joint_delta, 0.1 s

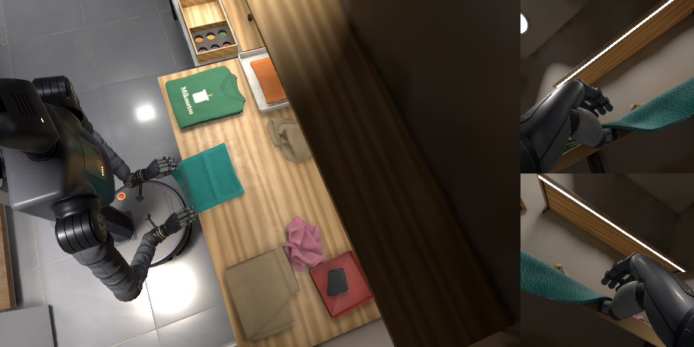R joints -3 33 -76 73 -117 -90 145, 330 -156 771, 95 17 -26, 26 5 96, 25, tips 15 27 124, 21 67 125, 4 68 125, -13 66 122, -27 69 109. L joints -13 14 -60 68 -132 -83 140, 315 55 770, 96 -9 -26, -26 2 -97, 28, tips 15 -25 124, 21 -67 125, 4 -69 125, -13 -68 121, -28 -71 110. Torso joints 756. Base. Camera 429 -482 2136, 17 27 -95, 94 -35 7

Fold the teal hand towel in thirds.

R501496500490500498504493t500503499i500496500m500495500r500497500l500496500 L494495512493488501508493t500496500i500503500m500505500r500504500l500504500 B500500500
